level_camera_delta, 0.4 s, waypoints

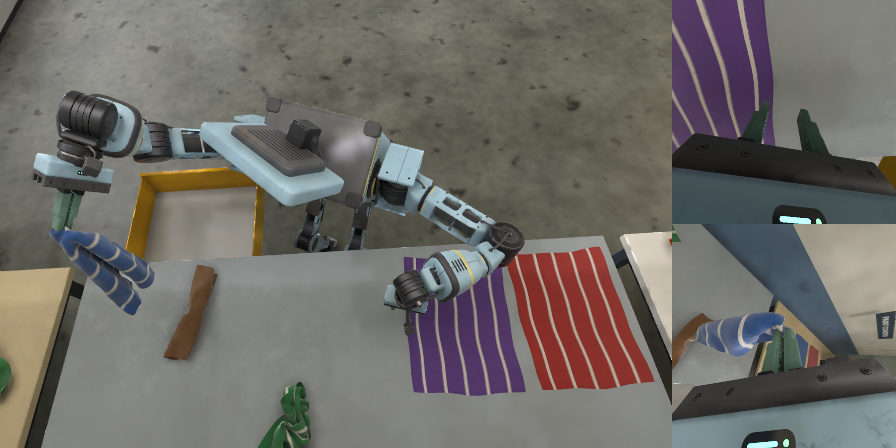R -542 593 311, -36 52 -77, -42 -83 -37, 3. L 139 1092 266, 1 100 1, -97 0 26, 40. Base. Camera 2000, -4 89 45, 100 5 0

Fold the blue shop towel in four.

R602495490503489511497 L500500500 B500500500
